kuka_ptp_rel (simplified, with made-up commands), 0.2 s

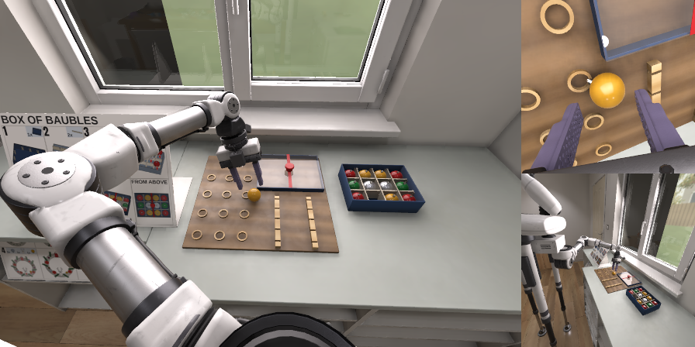R joints -75 103 98 96 56 86 -31, 674 176 70, -18 -33 -93, 28 -92 27, 51. Torso joints 546. Base. Head 16 45. Camera 248 22 560, 68 19 -71, 28 -96 0

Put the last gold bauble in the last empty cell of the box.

PTP_REL {A1 0.59, A2 0.43, A3 1.33, A4 -1.46, A5 -2.20, A6 0.10, A7 -6.55}
